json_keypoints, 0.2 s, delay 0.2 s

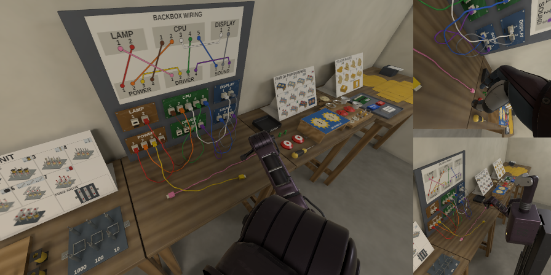R 278 -583 1035, -25 -40 -88, 81 -58 3, 17, tips 12 19 104, 13 60 105, 5 36 62, -8 34 56, -18 33 50. Base. Head -47 43. Camera 102 -54 1578, 50 -54 -68, -74 -68 0
{"arm": {"points": [307.6, -535.0, 1140.8, 262.6, -572.7, 1034.5, 292.7, -594.1, 1035.8], "thumb": [12.5, 18.6, 104.3], "index": [12.5, 60.0, 105.3], "middle": [5.1, 36.4, 62.4], "ring": [-8.4, 33.7, 55.8], "little": [-17.9, 33.0, 50.1]}, "base": [0.0, 0.0, 0.000], "head": [-0.827, 0.752]}

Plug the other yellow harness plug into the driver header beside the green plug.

{"arm": {"points": [310.2, -540.6, 1137.4, 264.8, -577.6, 1031.0, 295.1, -599.2, 1032.0], "thumb": [11.9, 18.2, 104.8], "index": [12.3, 60.2, 105.3], "middle": [5.1, 36.4, 62.5], "ring": [-8.4, 33.7, 55.9], "little": [-17.7, 33.0, 50.2]}, "base": [0.8, -2.8, 0.000], "head": [-0.830, 0.752]}
